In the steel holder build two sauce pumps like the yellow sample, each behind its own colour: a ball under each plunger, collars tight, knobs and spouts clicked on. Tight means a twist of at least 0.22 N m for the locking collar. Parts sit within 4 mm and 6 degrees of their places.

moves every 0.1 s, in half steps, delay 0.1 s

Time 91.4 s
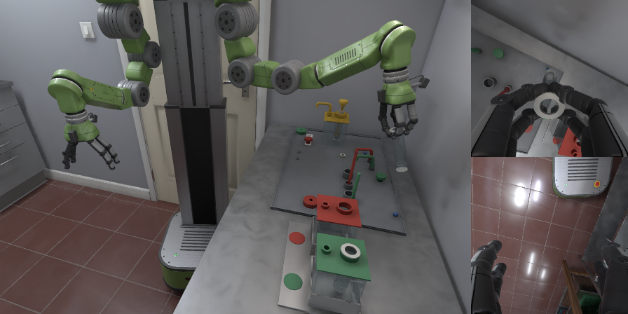C531 R382620442500600500600500496126t518426647i518574647m482574647r482426647e400585512 L616590432524596485510482402000t520506644i518492643m482489645r482510645e543562480

L416494402514540516500
L403500414516538517500
L392504426518536516500t499493497i500510496m500515494r500487494
L389504433517534514500t499492496i500512495m500517492r500485493
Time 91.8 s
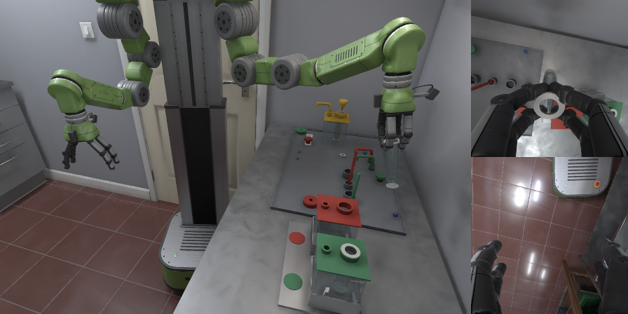C531 R382620442500600500600500496126t518426647i518574647m482574647r482426647e400585512 L599588408512598486480489403000t520506644i518492643m482489645r482510645e541554468

L395506442516530511500t499493497i500510496m500515493r500487494
L412506450515526509500t499495498i500508497m500513495r500489496
L438504464510520507500i500507497m500512495r500490496
L460502479506512504500i500508497m500513495r500488495
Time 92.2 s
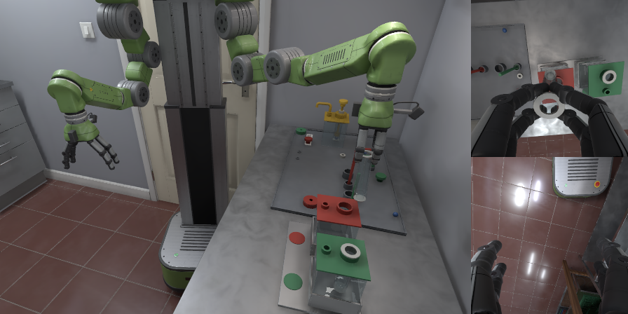C531 R381620442500600500600500496126t518426647i518574647m482574647r482426647e400585512 L578589396502600497460498408000t520507644i518492644m482489645r482510645e535548459

L482500493r500488495
L494498501501502502500t499495498i500507497m500511495r500490495
Lr500490496
Lt499496498i500506497
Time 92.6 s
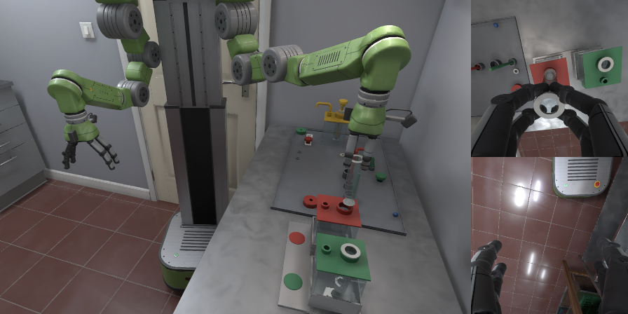C531 R381620442500600500600500496126t518426647i518574647m482574647r482426647e400585512 L572590393500600501455501411000t520507644i518492644m482489646r482511645e533546456

Li500506498r500491496
L500504500502500504500
L501510497506500508500t499495498i500507497r500489495
L500512500
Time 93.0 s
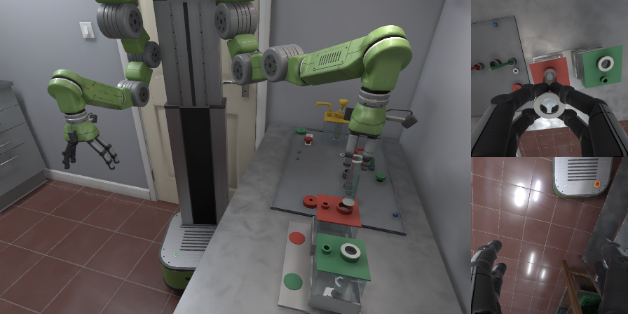C531 R381620442500600500600500496126t518426647i518574647m482574647r482426647e400585512 L573590393499600501454500411000t519507645i518492644m482489645r482511645e534545456

L499510503
L497510503
L497508503
L497508503
